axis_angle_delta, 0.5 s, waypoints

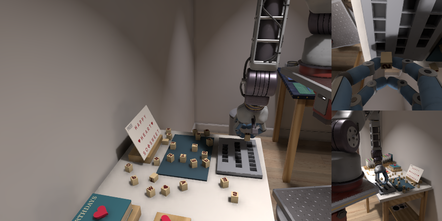R 513 133 75, -10 -48 -87, 98 -20 0, 13, tips 18 -15 147, 18 15 147, -18 7 144, -18 -7 144. Base. Camera 800 862 491, 0 -92 -40, -100 3 -6

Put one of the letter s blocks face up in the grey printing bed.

position: -1.8 -2.3 -0.5; rotation: -0.06 0.05 -1.00 3.2; gripper: 0.1; thumb: 0.0 0.8 -0.3; index: 0.0 -1.3 -0.5; middle: 0.0 -0.4 -0.2; ring: 0.0 0.4 -0.2
base: 0.0 0.0 0.0
